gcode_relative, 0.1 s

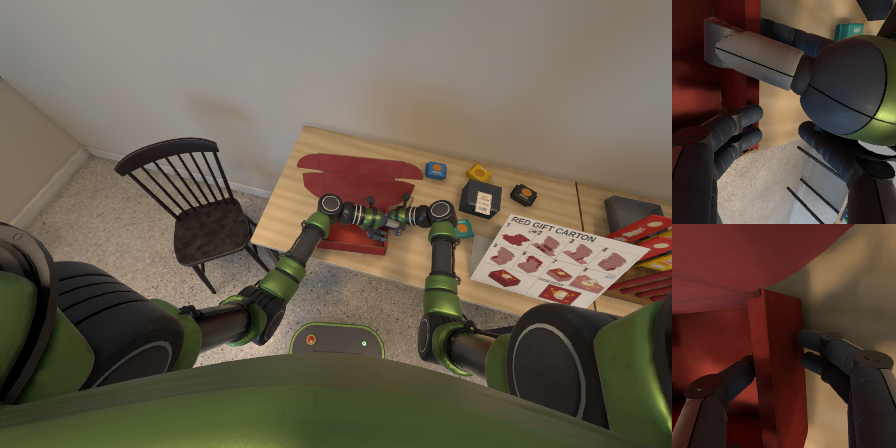R 533 -150 846, 27 29 -92, -4 -95 -31, 20, tips 0 -15 146, 12 21 146, -12 22 147. L 459 -154 913, -3 -67 -74, -5 -74 67, 32, tips 0 22 145, 12 -27 148, -12 -27 148. Base. Camera 91 3 1700, 45 3 -89, 7 -100 0

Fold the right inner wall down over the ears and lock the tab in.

T1 G91 G1 X0.6 Y-0.9 Z9.9 A0.1 B-0.1 C-0.5 S29.4
T1 M100 (thumb) 0.0 1.0 0.5
T1 M100 (index) 0.0 -2.1 0.7
T1 M100 (middle) 0.0 -2.2 -0.5
T2 G91 G1 X1.5 Y10.8 Z6.5 A0.0 B0.0 C0.0 S62.0
T2 M100 (index) 0.0 1.1 0.6
T2 M100 (middle) 0.0 1.0 0.9
